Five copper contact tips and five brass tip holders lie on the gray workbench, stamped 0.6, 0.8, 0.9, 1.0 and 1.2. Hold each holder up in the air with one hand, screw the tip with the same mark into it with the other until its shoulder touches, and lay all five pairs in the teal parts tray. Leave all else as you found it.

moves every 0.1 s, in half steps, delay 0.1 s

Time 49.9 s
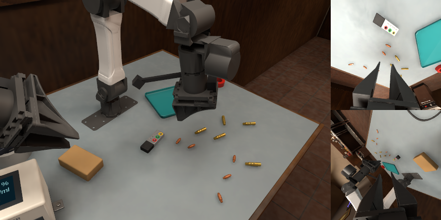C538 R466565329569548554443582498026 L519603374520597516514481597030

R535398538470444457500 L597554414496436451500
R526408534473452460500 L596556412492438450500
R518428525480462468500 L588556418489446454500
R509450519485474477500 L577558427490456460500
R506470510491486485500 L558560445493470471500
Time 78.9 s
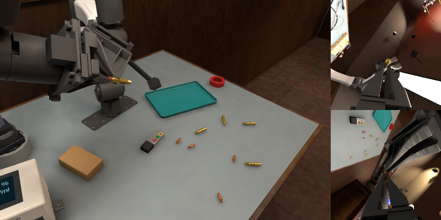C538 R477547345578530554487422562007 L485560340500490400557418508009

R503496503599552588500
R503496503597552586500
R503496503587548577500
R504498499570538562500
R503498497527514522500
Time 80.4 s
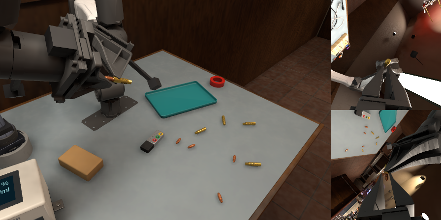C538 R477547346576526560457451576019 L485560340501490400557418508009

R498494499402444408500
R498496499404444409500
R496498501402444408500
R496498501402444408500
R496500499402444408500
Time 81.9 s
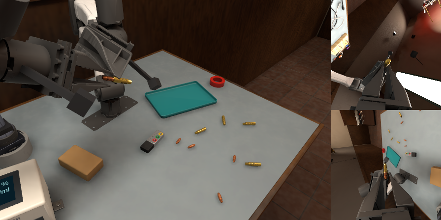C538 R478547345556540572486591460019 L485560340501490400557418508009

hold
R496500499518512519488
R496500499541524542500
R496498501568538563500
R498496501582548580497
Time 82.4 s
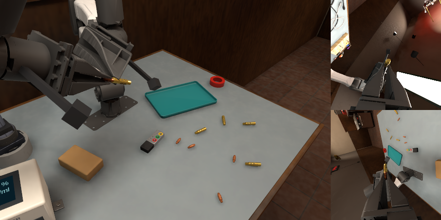C538 R477547345557538573470592475007 L485561340500491400557418508009

R498496501592554589500
R497494505596554591500
R496492507598554592500
R498492506600554593500
R498490506600554593500
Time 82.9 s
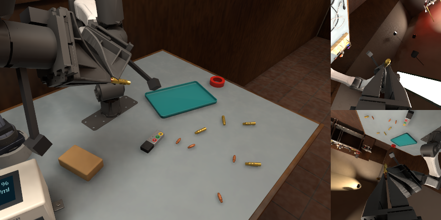C538 R478547345565528570426545550007 L485561340500491400557418507009

R498490506598554590500
R500490506598554590500
R501490504599554588500
R503490505601554589500
R503490505601554589500
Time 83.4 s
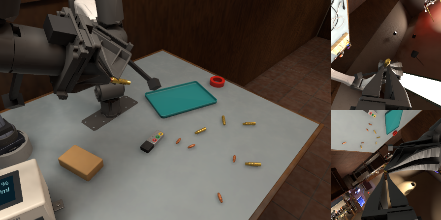C538 R478547345575528560458450576007 L485561340500490400557418508009

R503492503601554589500
R503492503601554589500
R503494503599554588500
R504496501597554586500
R502496501587548577500
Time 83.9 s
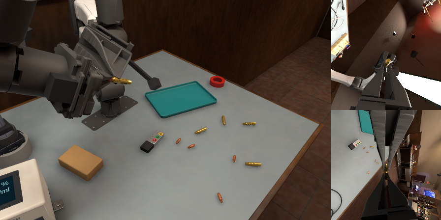C538 R478547345576539552534408520007 L485560340501490400557418508009

R500498500569538560500
R502496499525514521500
R503496497480490480513
R499494502443466443500
R501494504421454423500
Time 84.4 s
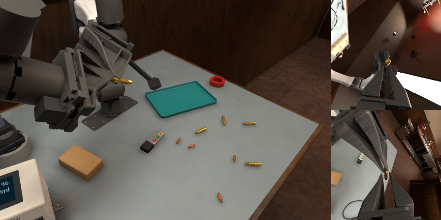C538 R478547344574543552555417492019 L485560340501490400557418508009

R503494505409446412500
R504496501404446409500
R501496502403444406500
R499498504403444406500
R499498504404444409500
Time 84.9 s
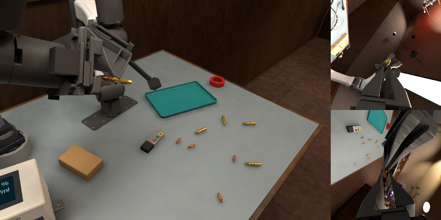C538 R478546345577530557485423562020 L485560340501490400557418508009

R497498503404444409500
R497494503405442407500
R497492503405442405500
R496490501405442405500
R494494500405444405500
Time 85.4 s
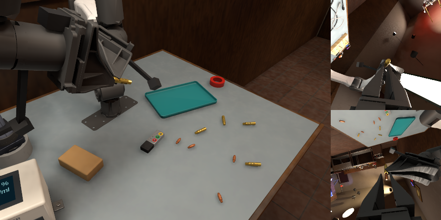C538 R478547345569526568428508569020 L485560340501490400557418508009

R494498498405444407500
R496504499404444409500
R498504499404444409500
R498504499406446411500
R496502499416450420500
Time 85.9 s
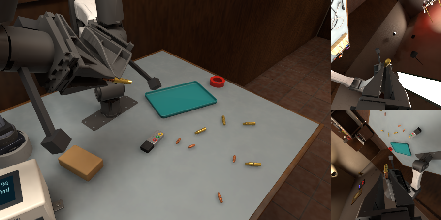C538 R478547345559533574448585504020 L485560340501490400557418508009

R496500501429458434500
R493500504454472457500
R496500499
hold
hold
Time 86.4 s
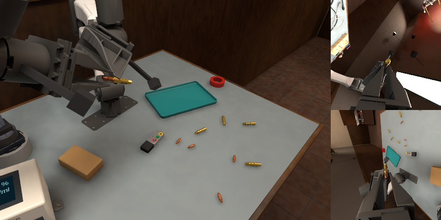C538 R478547345556541572486591460020 L485560340501490400557418508009

R496502501520510520487
R494504498541524542500
R493502502568538565500
R496500499584548580497
R496498501592554589500
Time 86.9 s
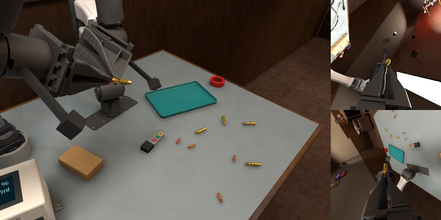C538 R478547345557536574458590489007 L485561340500491400557418508009

R494498507593554593500
R497496503595554593500
R498496508597552594500
R498496508600552593500
R498494508598552592500
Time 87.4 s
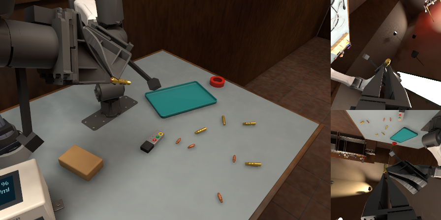C538 R477547345567527569426527562007 L485561340500491400557418507009

R500494508598552592500
R500492508598554592500
R500492508600554593500
R498492508600554593500
R498492506598552590500
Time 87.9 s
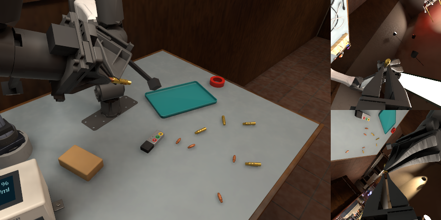C538 R478547345576530558472434570007 L485561340500491400557418508009

R500494506598552590500
R500498506600552591500
R503498505598552590500
R501500504588546581500
R499500504570536564500
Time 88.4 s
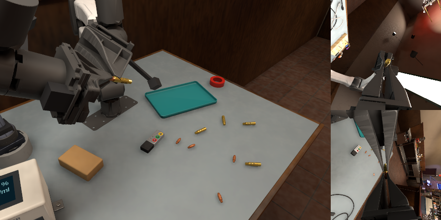C538 R478546345575542552546411504007 L486560340501490401557418509009

R499500502527514524500
R499498504482488481512
R497498505444466444500
R497496505421452423500
R498496506409446412500
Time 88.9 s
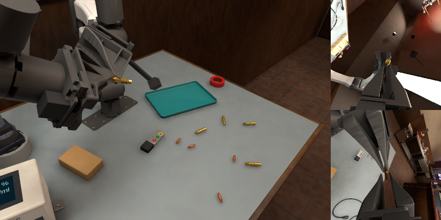C538 R478547345574541552546411505019 L485560340501490400557418509009

R498494506407444407500
R499496504405442407500
R499498502405442407500
R499498502405444407500
R499500502405444407500
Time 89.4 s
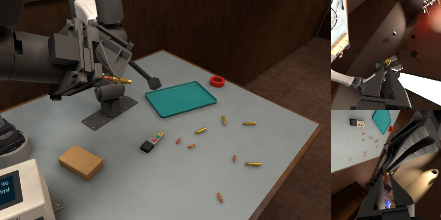C538 R477546346575529560470434569019 L485560340501490400557418509009

R499496502405444407500
R498494501407442405500
R496492499407442405500
R496494499405442405500
R496498499405444407500
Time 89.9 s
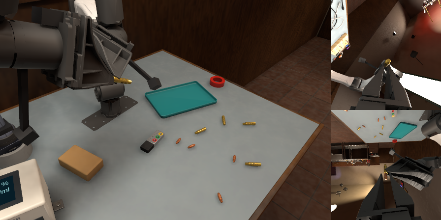C538 R477547345566526570425527560019 L485560340501490400557418508009

R498502499405444407500
R498504499404444409500
R498502499406444409500
R496500499416450420500
R495500503431458434500
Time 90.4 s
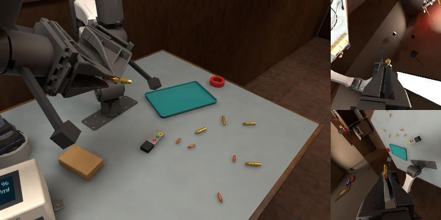C538 R478547345557536573459590487019 L485560340501490400557418508009

R495500505455472457500
R496500501477486477500
hold
R496502501
R496502499503502505488
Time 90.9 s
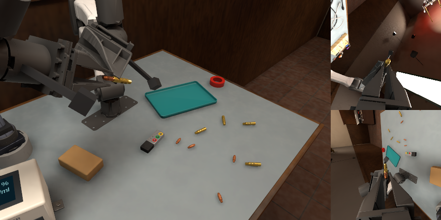C538 R478547345556541572486590460019 L485560340501490400557418508009

R497502497520512520500
R496502501541524540500
R496500499566538565497 L496496499
R496500499582548582500
R495498503592554590500
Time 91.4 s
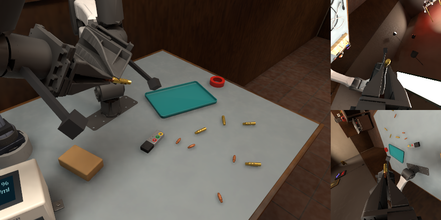C538 R478547345557536574458590489007 L485561340500490400557418508009

R497498505593554593500
R497498505595554593500
R497496505597554594500
R498496506597554594500
R498494508597554594500
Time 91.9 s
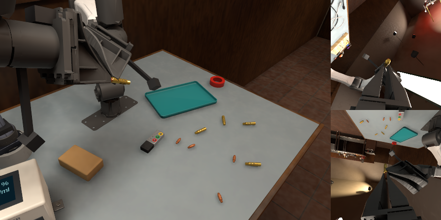C538 R478547345567526570426527561007 L485561340500491400557418508009

R500494508598554592500
R500494508598554592500
R500492506598554592500
R500492506598554590500
R501492504598554590500
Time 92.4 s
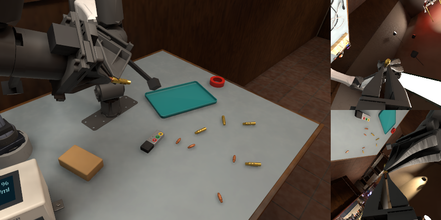C538 R478547345576530558472434570007 L485560340500490400557418508009

R503494505600554591500
R503496505600554591500
R501496504599554588500
R501498504587548579500
R502498499569538562500
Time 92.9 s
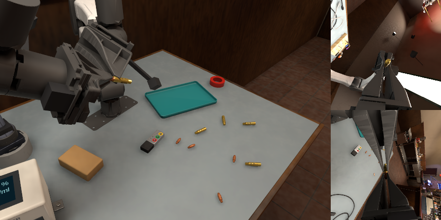C538 R478546345575542552547412504007 L485560340501490401557418509009

R502498501527512524500
R499498502482488481513
R498496508444464444500
R498496506421452423500
R498496506409446412500
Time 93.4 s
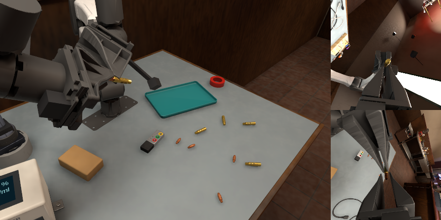C538 R478547345574542552546411505020 L485560340501490400557418509009

R499496502407444407500
R499496504405442407500
R499496504405442407500
R499498504405442407500
R499500502405444407500
